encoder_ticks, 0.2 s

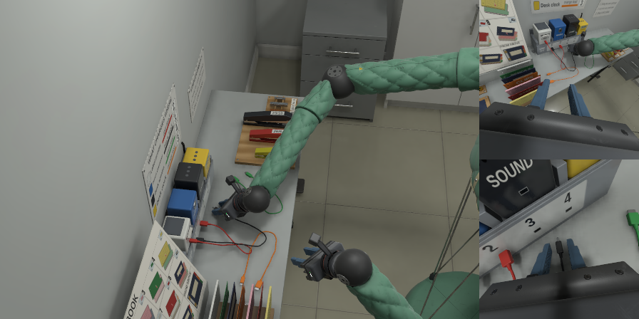R joints 73 14 -100 74 -151 78 104, 966 12 17, 66 -32 -68, -44 -90 0, 31. L joints 12 47 10 126 -105 80 -12, 674 391 312, 58 -53 -62, -67 -74 0, 36. Torso joints 734. Base. Camera 676 1388 1724, 11 -68 -72, -99 -12 -3
2883,2202,910,2891,330,2936,3227,31,2182,2582,2158,3486,848,2957,1912,36,734,0,0,2048

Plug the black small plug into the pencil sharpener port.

2883,2201,910,2890,331,2936,3226,0,2182,2582,2158,3485,848,2957,1912,36,734,0,0,2048
